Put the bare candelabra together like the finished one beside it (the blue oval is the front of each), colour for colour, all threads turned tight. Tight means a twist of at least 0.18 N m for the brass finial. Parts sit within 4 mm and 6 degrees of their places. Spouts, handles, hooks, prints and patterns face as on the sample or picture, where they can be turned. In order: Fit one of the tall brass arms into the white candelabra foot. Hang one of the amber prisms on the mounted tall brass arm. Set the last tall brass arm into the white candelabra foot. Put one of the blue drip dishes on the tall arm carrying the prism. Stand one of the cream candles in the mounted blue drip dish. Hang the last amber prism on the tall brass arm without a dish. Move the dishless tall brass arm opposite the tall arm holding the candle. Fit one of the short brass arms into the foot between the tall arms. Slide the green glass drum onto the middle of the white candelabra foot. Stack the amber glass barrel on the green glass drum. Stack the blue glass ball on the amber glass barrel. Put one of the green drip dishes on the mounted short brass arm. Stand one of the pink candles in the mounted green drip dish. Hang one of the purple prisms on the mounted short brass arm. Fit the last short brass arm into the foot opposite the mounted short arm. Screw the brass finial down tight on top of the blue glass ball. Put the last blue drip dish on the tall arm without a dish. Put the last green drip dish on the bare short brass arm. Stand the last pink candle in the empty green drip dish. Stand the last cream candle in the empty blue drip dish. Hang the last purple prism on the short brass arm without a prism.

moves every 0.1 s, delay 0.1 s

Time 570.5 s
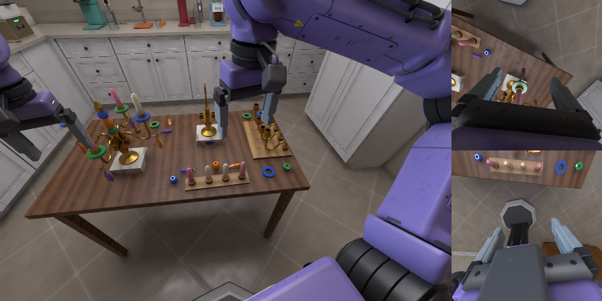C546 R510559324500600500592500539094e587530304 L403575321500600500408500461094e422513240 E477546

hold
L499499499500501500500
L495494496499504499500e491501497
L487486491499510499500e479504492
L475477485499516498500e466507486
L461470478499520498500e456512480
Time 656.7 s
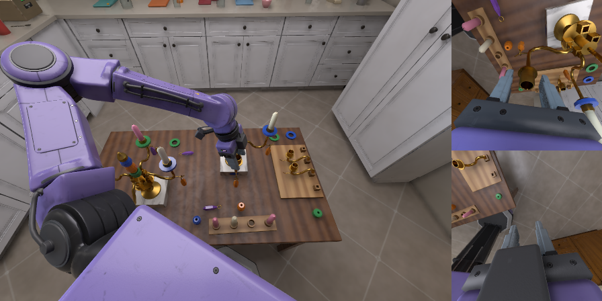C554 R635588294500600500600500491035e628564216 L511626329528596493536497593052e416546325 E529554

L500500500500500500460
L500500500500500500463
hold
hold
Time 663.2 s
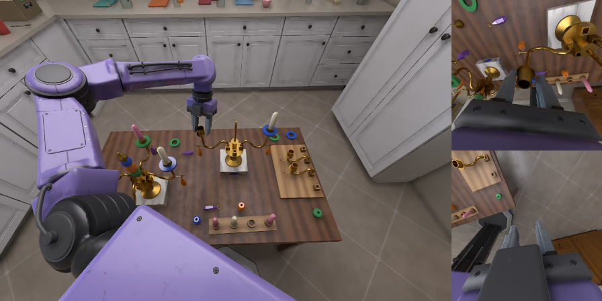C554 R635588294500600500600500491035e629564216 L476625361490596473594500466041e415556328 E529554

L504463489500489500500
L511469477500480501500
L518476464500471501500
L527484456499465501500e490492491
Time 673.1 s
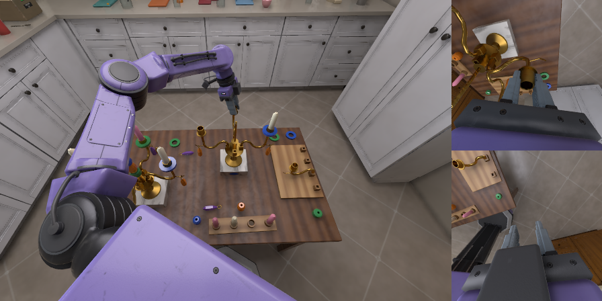C554 R635588294500600500600500491035e628564216 L509629394527596490536500593027e442559336 E529554

L499507500
L499507500500500501500
L499506500
L499506500e500506501
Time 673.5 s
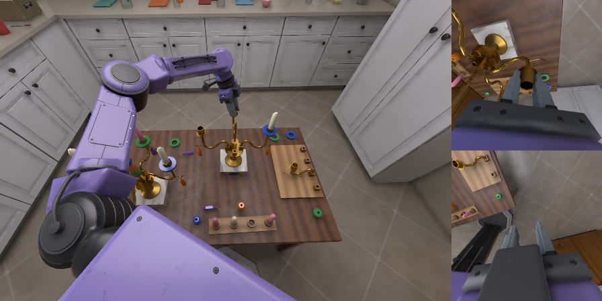C554 R635588294500600500600500491035e628564216 L509631394527596490535500594027e442560337 E529554

L499506499
L499507499
L499507499
L499505500
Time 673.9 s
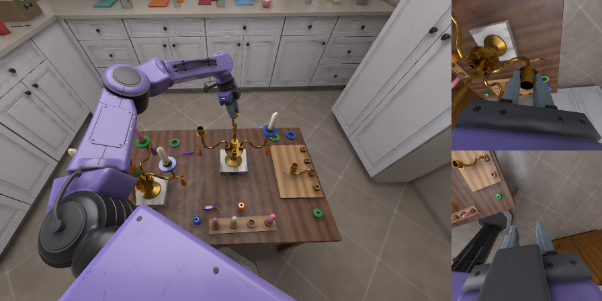C554 R635588294500600500600500491035e628564216 L509634394527596490535500594027e442562337 E529554

hold
hold
L500500499500501501514
L499501499
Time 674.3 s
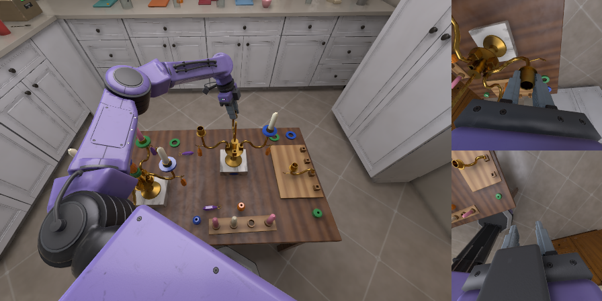C554 R635588294500600500600500491035e628564216 L509635394527596490535500594027e442563337 E529554

hold
L500492500500500500500
L501477500
L501458497500500499500
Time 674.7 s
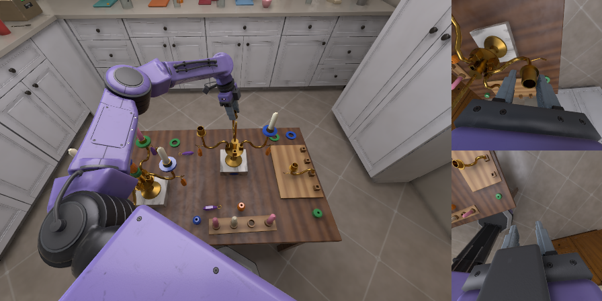C554 R635588294500600500600500491035e628564216 L509634394526596489535501594041e443563337 E529554

L500443491500501498500
L503437478499503496500
L508438462498505495519e474474489
L515446446497506494500
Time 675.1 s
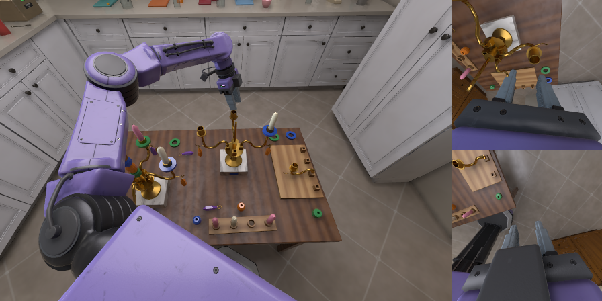C554 R635588294500600500600500491035e628564216 L510616390529595489537500593041e439555335 E529554

L523455436496506494500
L531467430496506494500
L538477428496506493500
L543486428496506493500e499492496
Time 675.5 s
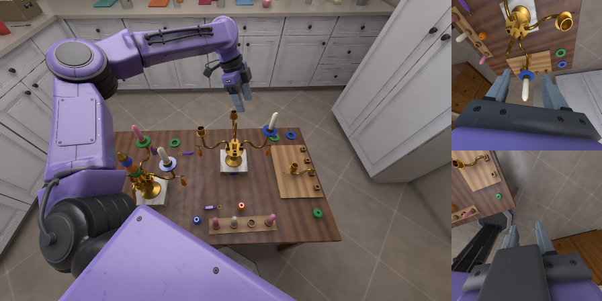C554 R635588294500600500600500491035e629564216 L518601369535592484543500590060e431547331 E529554

L546494429496506493500e508495500
L549501430496506494500e517496502
L552507432495506494500e525497504
L555513435495506494500e533499506
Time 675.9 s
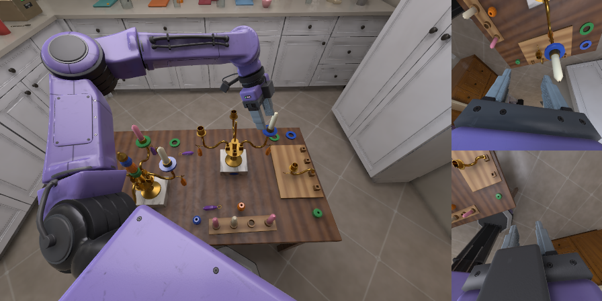C554 R635588294500600500600500491035e629564216 L534599346540589478549500587060e432544330 E529554

L556518438496506494500e539501506
L557525441496506494500e544505506
L557531445496505494500e549512506
L557537449496505494500
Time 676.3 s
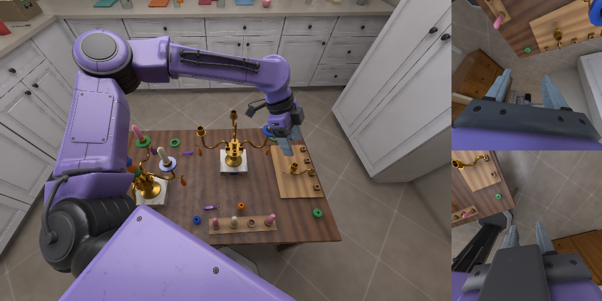C554 R635588294500600500600500491035e628564216 L552605326543585471555500583060e444544332 E529554

L557542453496505494500
L556548457496505494500
L554553462496504494500
L551558467496504494500
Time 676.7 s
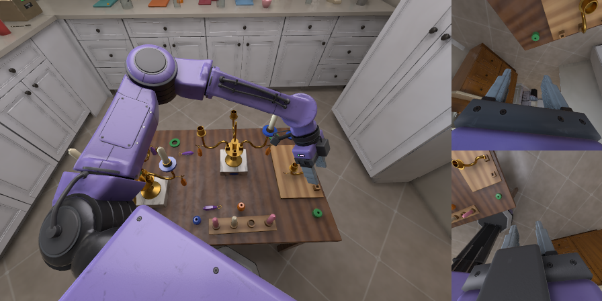C554 R635588294500600500600500491035e628564216 L571620310546581465560501580060e463551333 E529554

L547563473496504494500
L543568479497504495500e544561488
L538573484497503496500
L531575488497502496500
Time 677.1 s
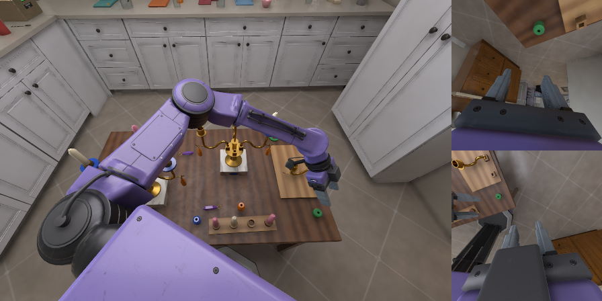C554 R635588294500600500600500491035e628564216 L587641302549577459564501577060e480567331 E529554

L524575493498502496500
L516566496
L509554498499501498500
L504537499
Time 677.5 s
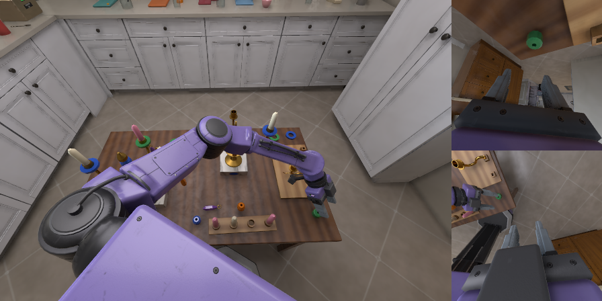C554 R635588294500600500600500491035e628564216 L595664300550574455566501575060e490588323 E529554

hold
hold
L500502500
L500501499
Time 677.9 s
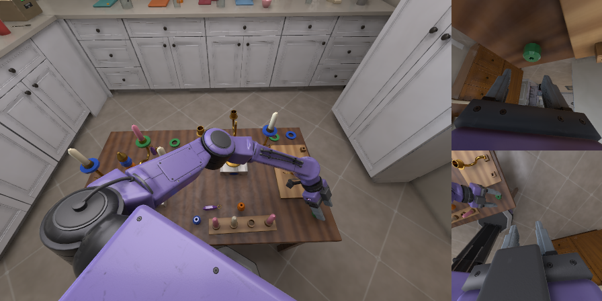C554 R635588294500600500600500491035e628564216 L596671300550573454567501575060e492595319 E529554

hold
hold
L500502500
L501510501
L501519502500500499500
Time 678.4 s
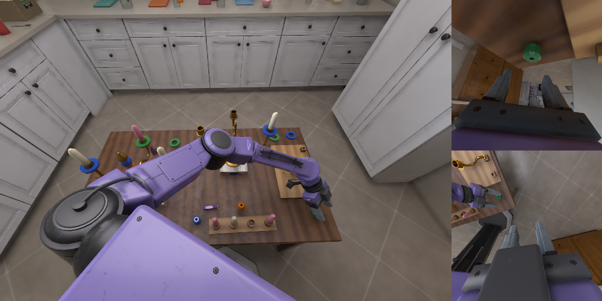C554 R635588294500600500600500491035e628564216 L596671299550574455566500575060e492595319 E529554

L501526502
L500528502
L500525501
L500520500
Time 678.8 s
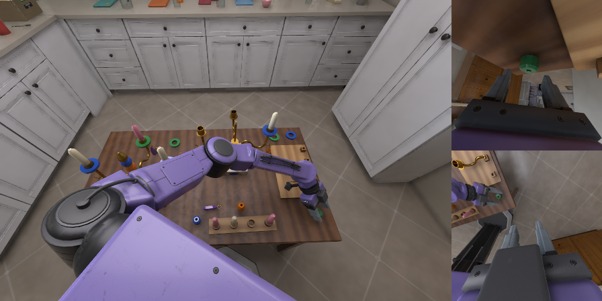C554 R635588294500600500600500491035e628564216 L596679300551573454567500575060e494601315 E529554

L500512500
hold
hold
hold
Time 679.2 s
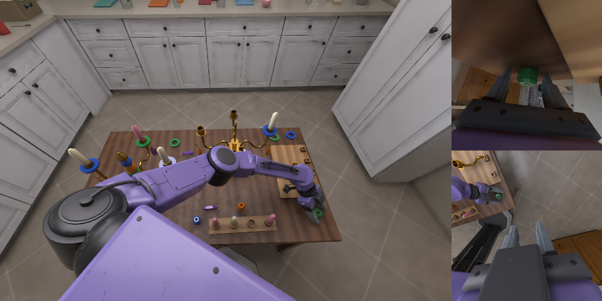C554 R635588294500600500600500491035e628564216 L596684300551573454567500575060e495604311 E529554

L500500500500500500460
L500500500500500500460
L500500500500500500460
L500500500500500500490
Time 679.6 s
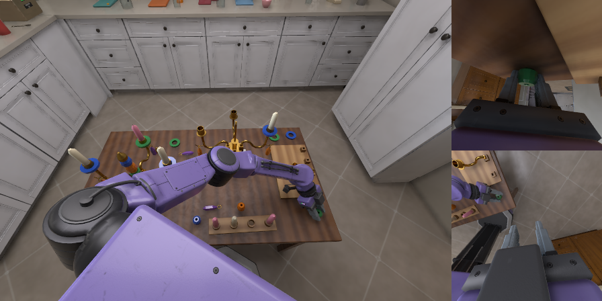C554 R635588294500600500600500491035e628564216 L596684300551573455567500575035e495604311 E529554

L500500500500500500490
L500500500500500500490
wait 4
L500487500
L499474500e491485518
L492462500
L481457501
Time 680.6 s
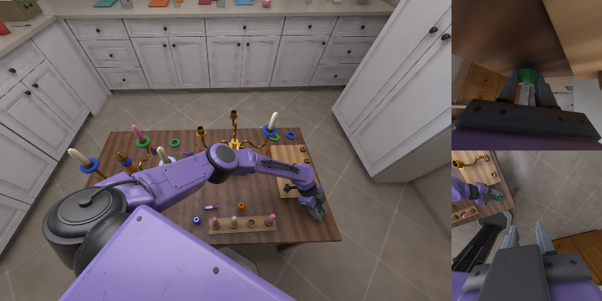C554 R635588294500600500600500491035e628564216 L596681300551573455566500575035e494602314 E529554

L465452503500501500500
L451450506
L441449509
L437450513
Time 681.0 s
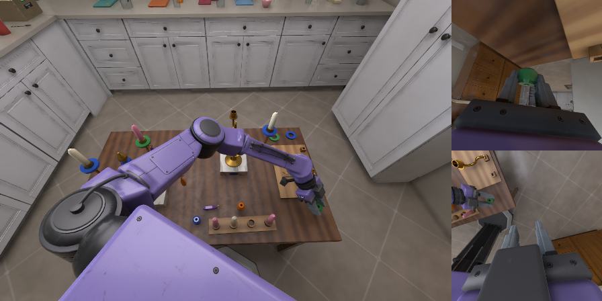C554 R635588294500600500600500491035e628564216 L587665301551573455566499575035e483589327 E529554

L436450517e433462525
L437451521
L438452525499502500500
L440453529
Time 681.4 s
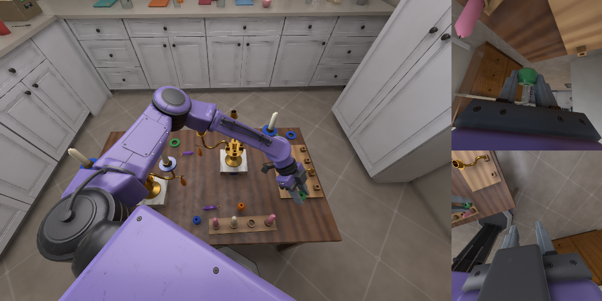C554 R635588294500600500600500491035e628564216 L566649307551573455566499575035e461574337 E529554

L441453533
L443453536
L445454540
L447455543500502501500e449490487
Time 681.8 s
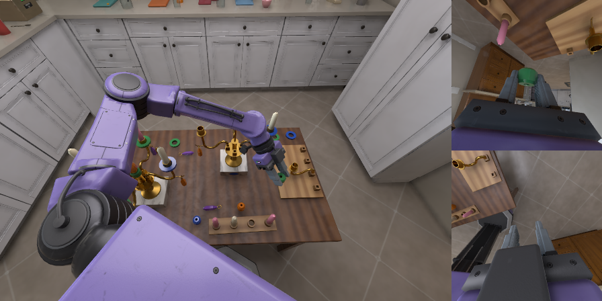C554 R635588294500600500600500491035e628564216 L546633317551573455567499574035e438566337 E529554

L449456548e456493486
L452457551e465494487
L455458555e474494489
L458460558
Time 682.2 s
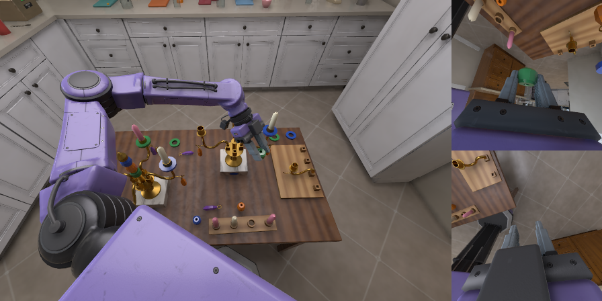C554 R635588294500600500600500491035e629564216 L528618332550573454568499573035e422563332 E529554

L462466559500501500500
L467474557
L476488547500501500500
L485499535
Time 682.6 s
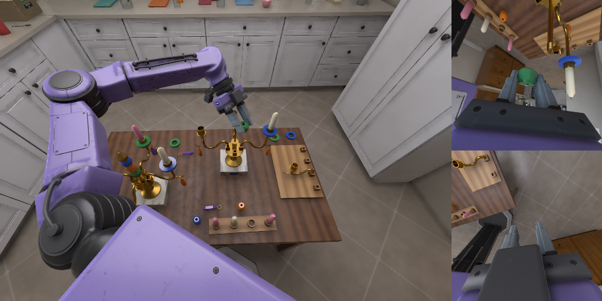C554 R635588294500600500600500491035e629564216 L515606351550573454568500573035e418561330 E529554

L492504520500501500500
hold
hold
hold
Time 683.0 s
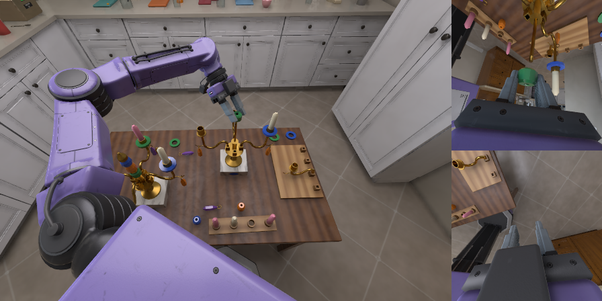C554 R635588294500600500600500491035e628564216 L511606360549573453569500572035e420561331 E529554

hold
hold
L500501501
L501503501
L501506501
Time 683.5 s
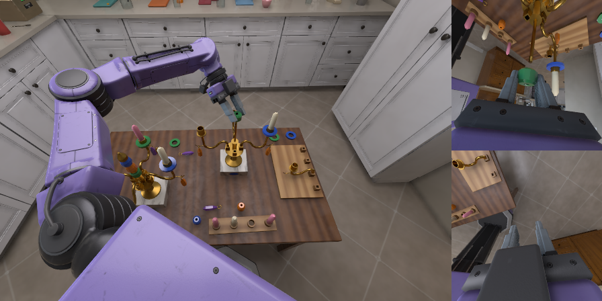C554 R635588294500600500600500491035e628564216 L511606360549573453569500572035e420561331 E529554

L501507500499500500500
L501507500
L501506500
L500507500
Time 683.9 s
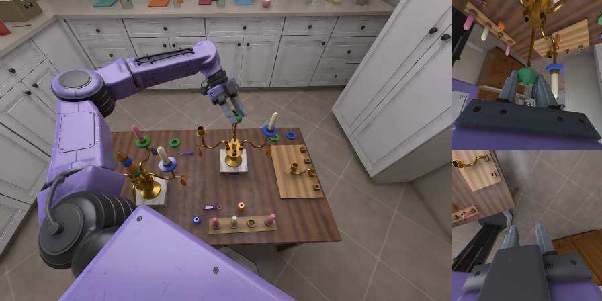C554 R635588294500600500600500491035e628564216 L511608360549573453569500572035e421562332 E529554

L500507500
L499507500
L500507500
hold
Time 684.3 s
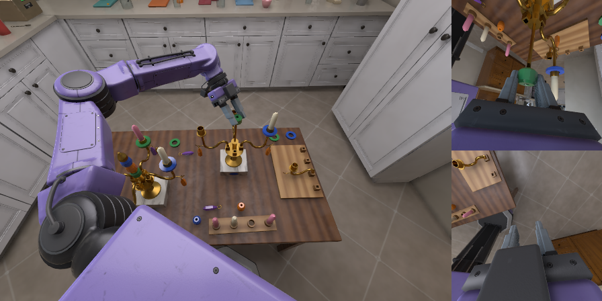C554 R635588294500600500600500491035e629564216 L511610361549573452569500572035e421563332 E529554

L500500500
hold
L500500500500500500500
hold
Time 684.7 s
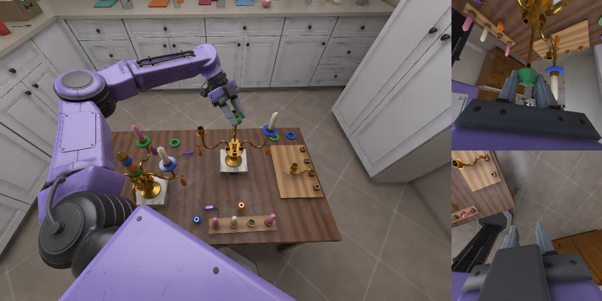C554 R635588294500600500600500491035e628564216 L511610361549573452569500572035e421562332 E529554

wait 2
L500501500
hold
L500502500
hold
L500503500
hold
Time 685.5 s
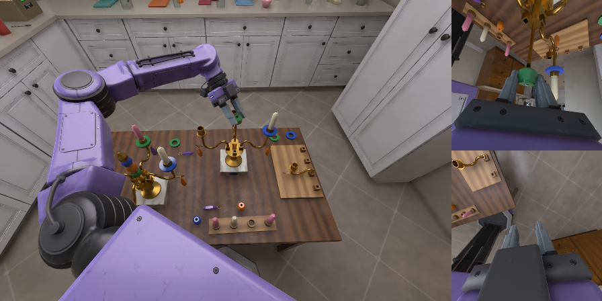C554 R635588294500600500600500491035e629564216 L511610361550573453569500572035e421563332 E529554

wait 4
L501503500
L500503499
hold
L499502499
L499503500
hold
L499502501
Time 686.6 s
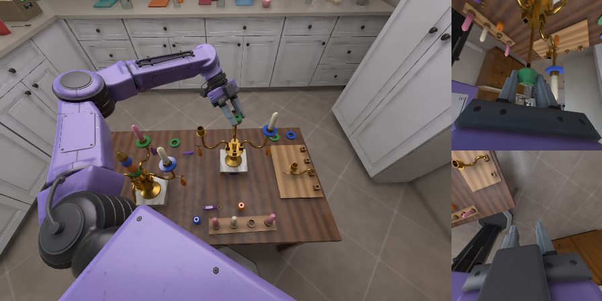C554 R635588294500600500600500491035e628564216 L511610361550573453569500572035e420562332 E529554

hold
L499503501
L500503502
L501503502
hold
L501503501
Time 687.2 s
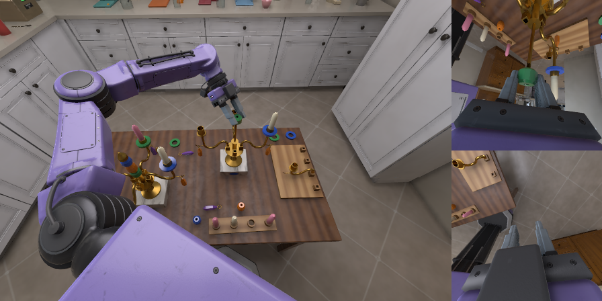C554 R635588294500600500600500491035e629564216 L511610361550573452569500572035e421563332 E529554

L502503501
L502503500
hold
L502503499
L501503498
L501503497
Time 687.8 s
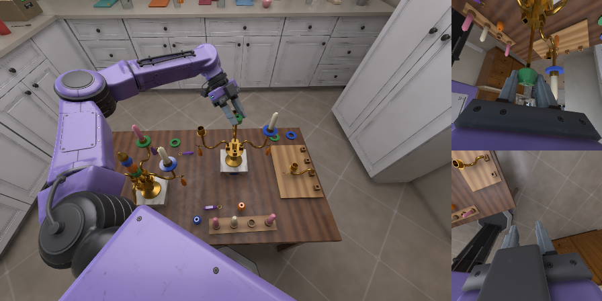C554 R635588294500600500600500491035e629564216 L512610361550573453569500572035e421562332 E529554

L500502497
L499503497
L498503498
L497502499
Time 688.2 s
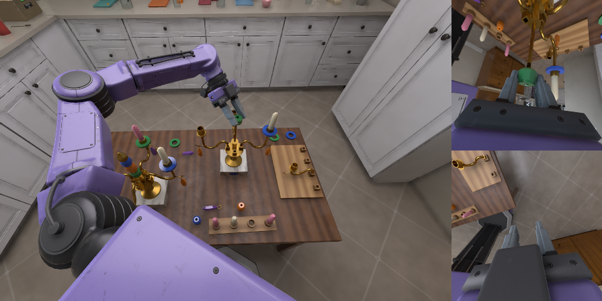C554 R635588294500600500600500491035e628564216 L512610360550573453569499572035e420562332 E529554

L496503500
L496503501
L497503502
L498503503
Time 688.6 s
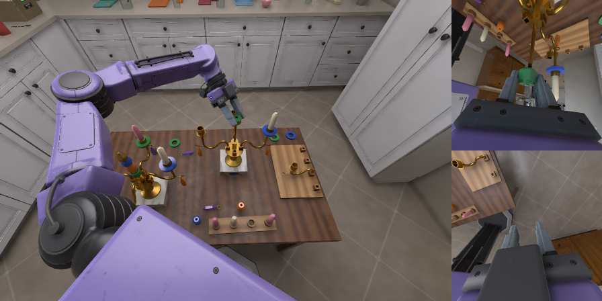C554 R635588294500600500600500491035e628564216 L511610360550572453569499572035e420562332 E529554

L498503504
L499503505
L500503504
L501501500
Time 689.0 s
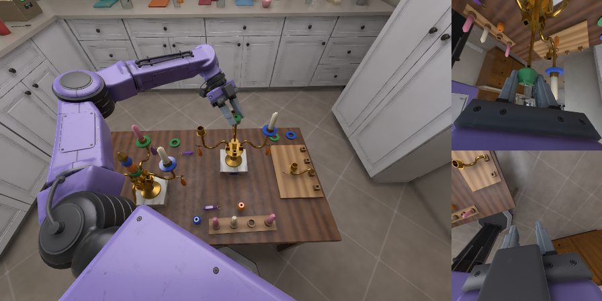C554 R635588294500600500600500491035e628564216 L510611361550573453569500572035e420563332 E529554

L500500499
L500501499
L500502499
L500504500
